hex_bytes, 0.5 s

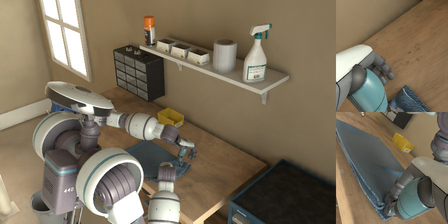R -47 1222 1361, 1 97 25, 5 -25 97, 0, tips 21 46 155, 30 67 156, 6 65 155. L 75 1221 1530, -2 100 -2, -74 -3 -67, 65, tips 21 -13 153, 30 -100 155, 6 -96 154. Camera 1255, -1 50 86, 100 3 0

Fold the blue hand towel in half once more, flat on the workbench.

8007FC7F37B97F5801FFF8008008008008008008008008007FD7B37D88008008006C77FD7B2809800800800800800800
